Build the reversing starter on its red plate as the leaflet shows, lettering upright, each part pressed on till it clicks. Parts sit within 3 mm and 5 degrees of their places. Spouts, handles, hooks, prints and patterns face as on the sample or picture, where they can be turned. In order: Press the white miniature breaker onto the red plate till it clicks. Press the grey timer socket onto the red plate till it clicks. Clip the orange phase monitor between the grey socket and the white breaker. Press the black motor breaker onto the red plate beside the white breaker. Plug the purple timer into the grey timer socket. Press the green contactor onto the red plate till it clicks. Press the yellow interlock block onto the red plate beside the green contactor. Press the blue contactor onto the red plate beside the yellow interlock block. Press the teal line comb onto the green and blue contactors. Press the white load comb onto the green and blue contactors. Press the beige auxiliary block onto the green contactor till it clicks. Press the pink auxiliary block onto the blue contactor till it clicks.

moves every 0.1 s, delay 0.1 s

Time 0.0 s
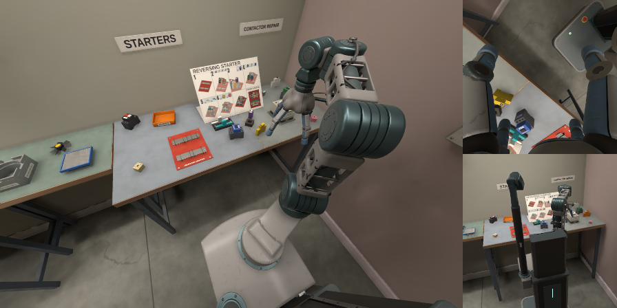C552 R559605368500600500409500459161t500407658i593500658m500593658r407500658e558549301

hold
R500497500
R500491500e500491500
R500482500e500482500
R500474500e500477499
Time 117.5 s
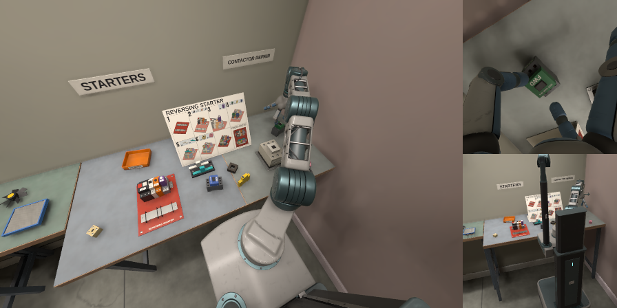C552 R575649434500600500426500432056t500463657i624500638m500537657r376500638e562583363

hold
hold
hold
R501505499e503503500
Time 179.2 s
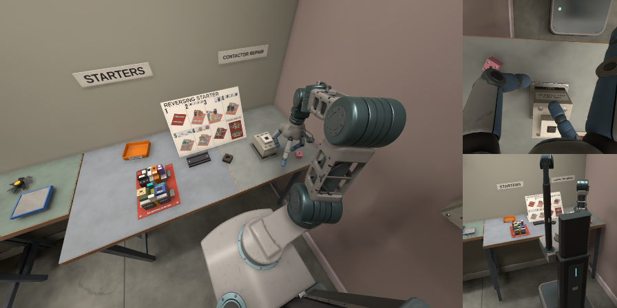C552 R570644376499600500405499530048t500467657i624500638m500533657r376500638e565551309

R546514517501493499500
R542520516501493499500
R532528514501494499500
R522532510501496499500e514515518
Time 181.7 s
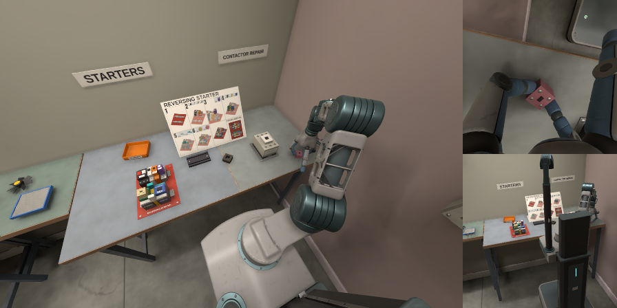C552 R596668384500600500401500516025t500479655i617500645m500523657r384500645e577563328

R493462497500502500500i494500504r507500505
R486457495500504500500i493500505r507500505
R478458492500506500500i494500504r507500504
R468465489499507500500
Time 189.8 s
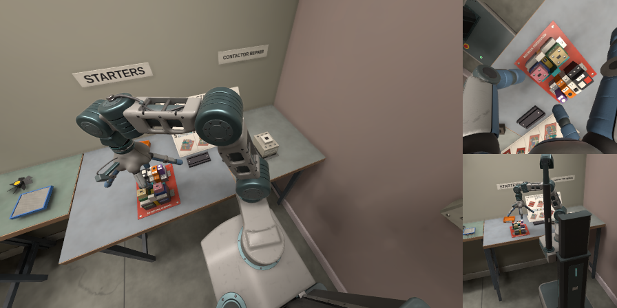C552 R423625322499600502461498592070t500456657i624500638m500544657r376500638e496554315

hold
hold
hold
hold
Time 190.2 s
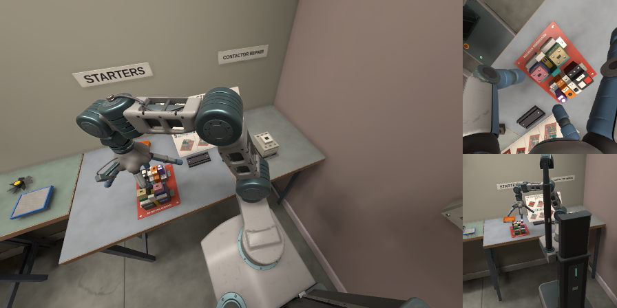C552 R423625322499600502461498592070t500456657i624500638m500544657r376500638e496554315

done
